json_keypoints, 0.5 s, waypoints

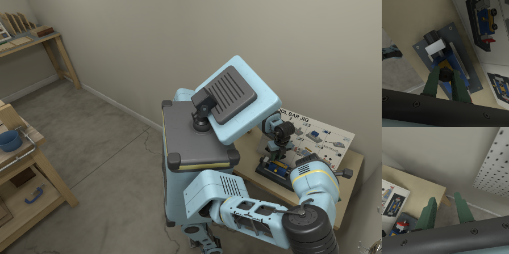R 459 -259 324, 63 -14 -77, -23 -97 -1, 34. L 423 89 119, 0 0 -100, 100 3 0, 23. Base. Camera -102 -642 1125, 8 72 -69, 99 -15 -5
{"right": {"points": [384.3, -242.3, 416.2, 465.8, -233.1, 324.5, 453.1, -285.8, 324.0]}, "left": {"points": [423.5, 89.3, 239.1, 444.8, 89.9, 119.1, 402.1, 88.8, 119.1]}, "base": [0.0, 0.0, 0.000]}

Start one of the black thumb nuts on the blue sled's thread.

{"left": {"points": [424.0, 89.1, 232.1, 434.1, 89.4, 112.1, 414.1, 88.9, 112.1]}, "base": [-0.1, 0.0, 0.000]}
